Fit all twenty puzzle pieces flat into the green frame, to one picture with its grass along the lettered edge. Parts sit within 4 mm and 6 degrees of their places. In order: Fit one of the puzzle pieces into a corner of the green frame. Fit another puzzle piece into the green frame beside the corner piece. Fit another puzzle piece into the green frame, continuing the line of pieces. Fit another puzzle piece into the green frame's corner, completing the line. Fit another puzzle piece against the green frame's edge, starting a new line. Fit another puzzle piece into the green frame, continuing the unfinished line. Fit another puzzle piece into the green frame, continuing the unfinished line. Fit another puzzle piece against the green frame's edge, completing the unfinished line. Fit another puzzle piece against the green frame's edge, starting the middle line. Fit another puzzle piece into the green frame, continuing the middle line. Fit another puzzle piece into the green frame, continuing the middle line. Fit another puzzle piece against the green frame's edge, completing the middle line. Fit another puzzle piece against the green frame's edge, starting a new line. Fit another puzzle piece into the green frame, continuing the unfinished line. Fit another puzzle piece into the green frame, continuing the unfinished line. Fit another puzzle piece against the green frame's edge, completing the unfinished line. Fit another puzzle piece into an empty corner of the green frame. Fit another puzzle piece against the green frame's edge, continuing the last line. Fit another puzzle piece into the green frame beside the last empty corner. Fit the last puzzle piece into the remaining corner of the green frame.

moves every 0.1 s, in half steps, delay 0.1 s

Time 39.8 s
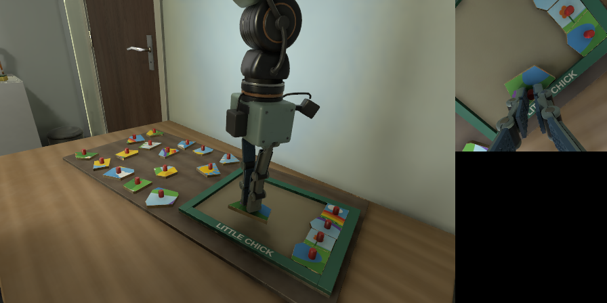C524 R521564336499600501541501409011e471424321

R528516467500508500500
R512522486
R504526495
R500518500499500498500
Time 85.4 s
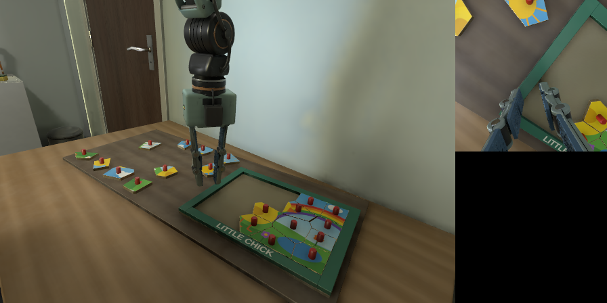C524 R492566366500600501595500531028e464422330

R388500553501468502500
R383500554500466503500
R383500554498466501500
R383502554500466500500
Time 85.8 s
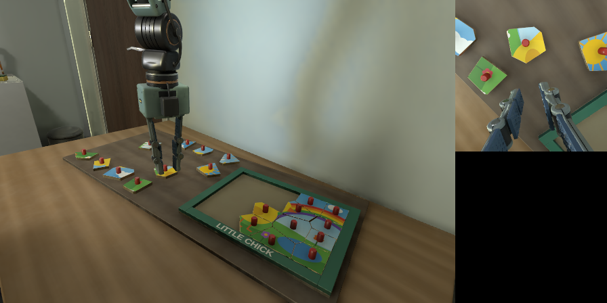C524 R464566380499600500583500556028e449418342

R388502553501468502500
R385502552501468502500
R382504555500466500500
R386504554500468500500
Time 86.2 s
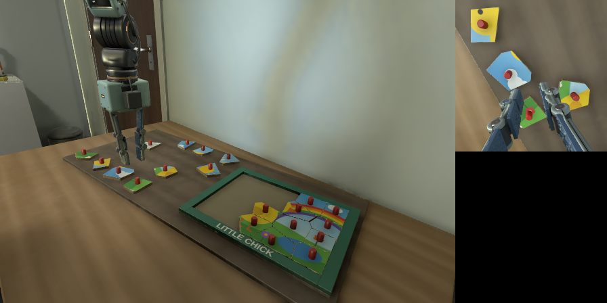C524 R439567391500600500566500575028e436418350

R394504551500470500500
R411508541501474502500
R435514529501480502500
R469514515501490502500
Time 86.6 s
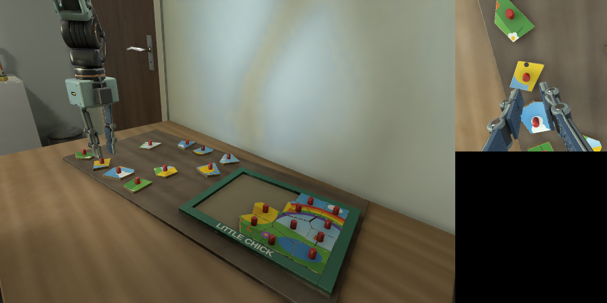C524 R421568399500600500552500586028e427421356

R489508505
hold
hold
R500500500
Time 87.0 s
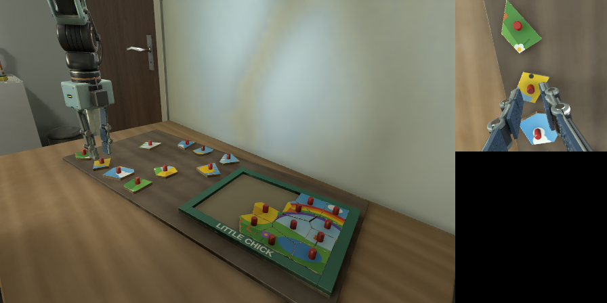C524 R418570400499600500549500587028e426422358

hold
R500506500
R500516500
R500520500499500498500
R500518500
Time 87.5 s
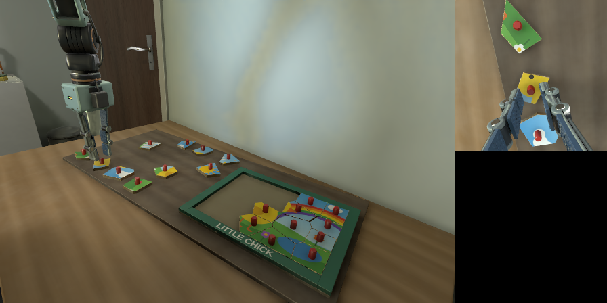C524 R418571400499600500549500587028e426423359

R500510500
R499506498
R500502500500500500472
hold
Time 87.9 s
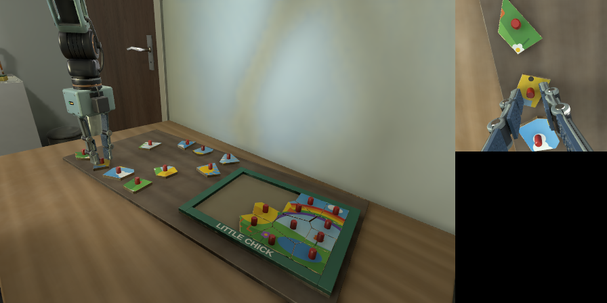C524 R418574400500600500550500587028e425425361

R500500500
hold
hold
hold
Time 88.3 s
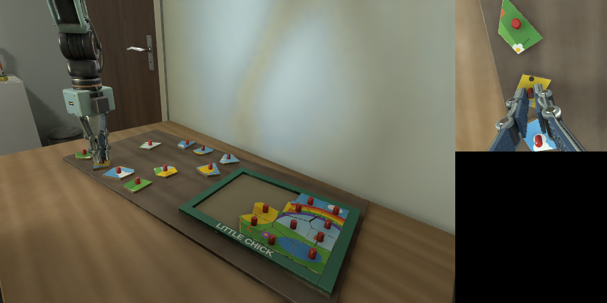C524 R418574400500600500550500587011e425425361

R500488500
R500466500
R511452495500508500500
R532456487500520500500
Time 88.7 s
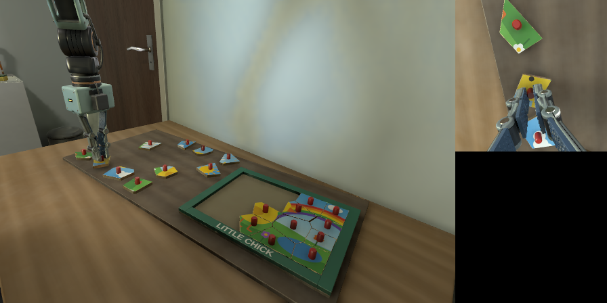C524 R418569400500600500550500587011e425421357

R563470477501540502500
R596484466501564502500
R619492457498578501500
R623496456498580501500
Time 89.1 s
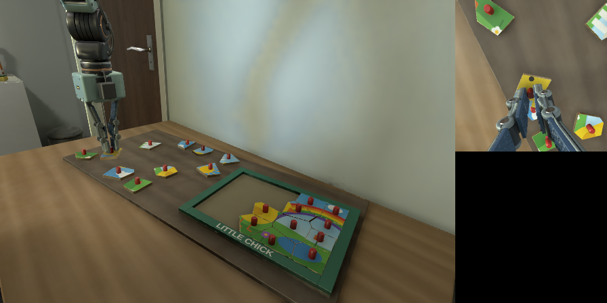C524 R434564395499600501578500563011e433417350

R623498456500580500500
R621498456499580498500
R622496454499582498500
R622498454499582498500e538508485
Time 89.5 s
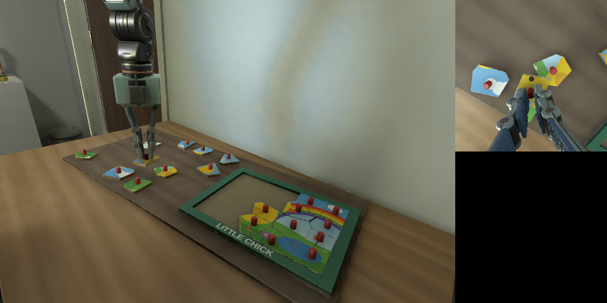C524 R461563385499600500600501506011e443417344

R621500456500580500500e539512489
R623500456502580499500
R623502456500580497500
R619502457499578498500
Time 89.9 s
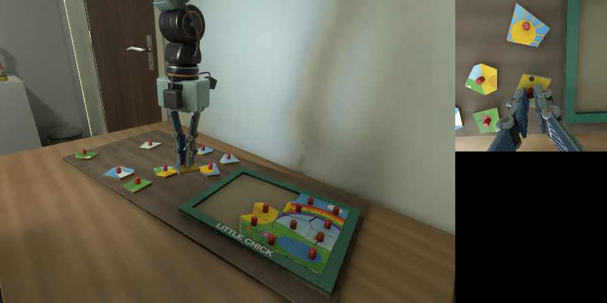C524 R485563377499600501589501454011e450419342

R619502457500580500500
R623502456500582500500
R619504457502578499500
R613504459500574497500
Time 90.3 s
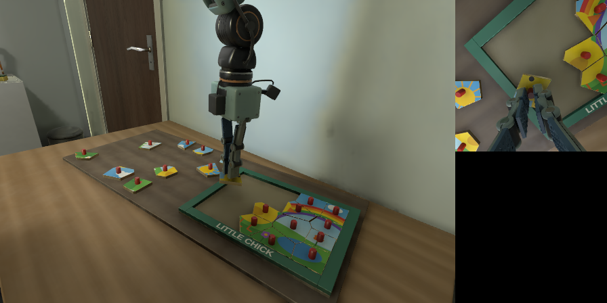C524 R511563367499600501546501411011e460426341

R598508465500564497500
R565514478499542498500
R537520486499524498500
R512526496
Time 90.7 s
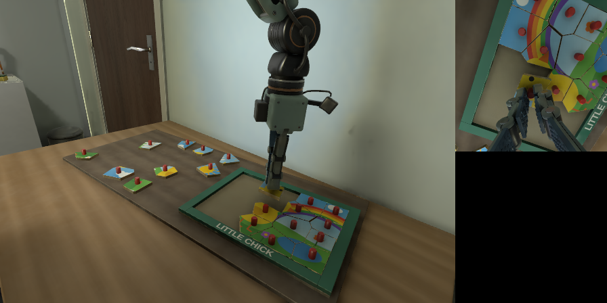C524 R532565360499600500501500400011e469436341

R502524499
hold
R500502500
hold
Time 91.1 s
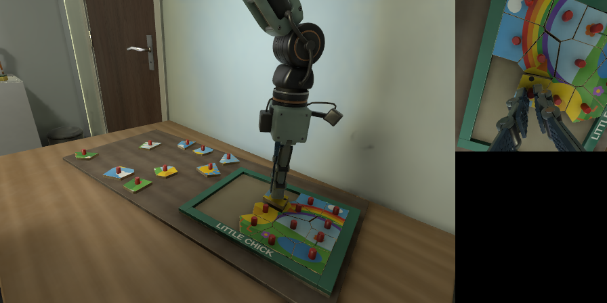C524 R533570359500600500498500400011e471440341

hold
R498502501500502500500
R497504500
R497510500
